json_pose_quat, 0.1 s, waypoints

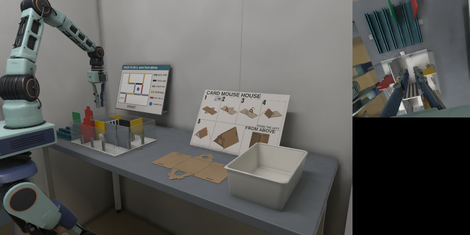R 474 122 190, -1 0 -100, 100 0 -1, 19. Base. Camera -366 -1081 427, 77 60 -23, 61 -79 -2
{"arm": {"position": [0.474, 0.122, 0.190], "rotation": [0.002, -0.706, -0.708, 0.002], "gripper": 0.019}, "base": [0.000, 0.000, 0.000]}

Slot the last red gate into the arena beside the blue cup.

{"arm": {"position": [0.490, 0.175, 0.190], "rotation": [0.001, -0.710, -0.704, 0.001]}, "base": [0.000, -0.001, 0.000]}
